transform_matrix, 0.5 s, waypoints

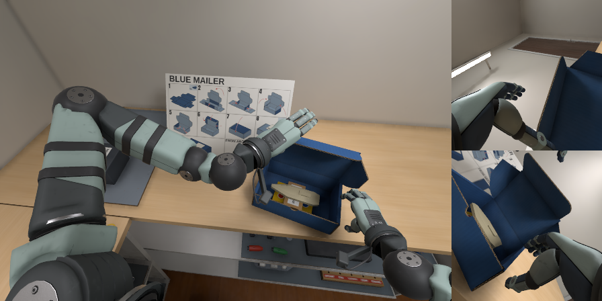R 490 -123 912, 43 12 -89, 82 35 45, 64, tips 13 1 104, 18 77 106, 3 78 105, -11 78 102. L 517 65 1078, 85 -10 -52, -41 52 -75, 81, tips 13 19 99, 18 -95 101, 3 -95 103, -11 -96 99. Base. Head 28 47. Camera 124 36 1414, 60 32 -73, 47 -88 0
right matrix: -0.368 0.824 0.431 0.490 0.928 0.351 0.123 -0.123 -0.050 0.446 -0.894 0.912; gripper: 0.064; thumb: 0.013 0.001 0.104; index: 0.018 0.077 0.106; middle: 0.003 0.078 0.105; ring: -0.011 0.078 0.102
left matrix: -0.347 -0.406 0.846 0.517 -0.848 0.520 -0.098 0.065 -0.400 -0.751 -0.525 1.078; gripper: 0.081; thumb: 0.013 0.019 0.099; index: 0.018 -0.095 0.101; middle: 0.003 -0.095 0.103; ring: -0.011 -0.096 0.099
base: 0.000 0.000 0.000
head: 0.488 0.820

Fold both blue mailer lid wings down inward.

right matrix: -0.623 0.779 0.074 0.483 0.779 0.626 -0.023 -0.190 -0.064 0.043 -0.997 0.955; gripper: 0.065; index: 0.017 0.078 0.106; ring: -0.011 0.079 0.102
left matrix: -0.584 -0.380 0.717 0.543 -0.716 0.658 -0.234 0.115 -0.383 -0.650 -0.656 1.081; gripper: 0.074; thumb: 0.013 0.006 0.104; index: 0.018 -0.078 0.105; middle: 0.003 -0.078 0.105; ring: -0.011 -0.080 0.102
